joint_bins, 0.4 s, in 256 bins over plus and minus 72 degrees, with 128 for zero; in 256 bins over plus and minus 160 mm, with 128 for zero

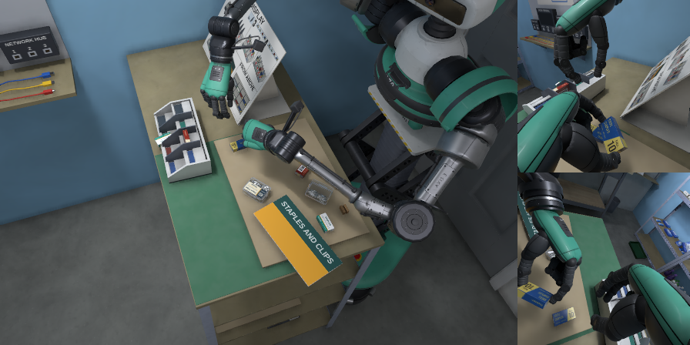R joints 109 48 -105 90 113 -55 -12, 539 -131 1042, -14 2 -99, 63 78 -7, 26, tips 15 27 125, 24 67 125, 7 67 126, -10 40 66, -21 39 59. L joints 55 32 -58 100 82 -51 21, 456 -73 985, -34 -54 -77, -77 63 -10, 32, tips 15 -13 124, 15 -75 125, 7 -45 62, -10 -43 56, -22 -42 51. Torso joints 292. Base. Camera 756 675 1926, -21 -53 -82, -94 34 3

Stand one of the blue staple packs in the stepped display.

121 135 139 134 142 121 98 68 128 128 128 128 128 128 128 128 128 128 128 128 128 128 128 114 133 132 141 109 147 177 44 128 128 128 128 128 128 128 128 128 128 128 128 128 128 128 129 128 128 128
